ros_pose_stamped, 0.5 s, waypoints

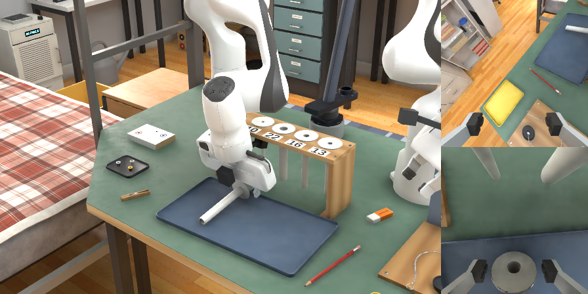R 412 90 741, -23 -3 -97, -13 99 0, 70. L 401 530 946, 63 -31 -71, -64 -73 -23, 80. Camera 1183 962 1467, -56 -68 -47, -76 65 -3
right_pose: {position: {x: 0.4121, y: 0.0896, z: 0.7407}, orientation: {x: 0.066, y: -0.991, z: 0.008, w: 0.118}}
right_gripper: {position: 0.0698}
left_pose: {position: {x: 0.4009, y: 0.5302, z: 0.9464}, orientation: {x: 0.851, y: -0.363, z: 0.378, w: 0.023}}
left_gripper: {position: 0.0800}

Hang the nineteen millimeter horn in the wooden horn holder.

right_pose: {position: {x: 0.4109, y: 0.0891, z: 0.7381}, orientation: {x: 0.065, y: -0.991, z: 0.007, w: 0.118}}
right_gripper: {position: 0.0448}
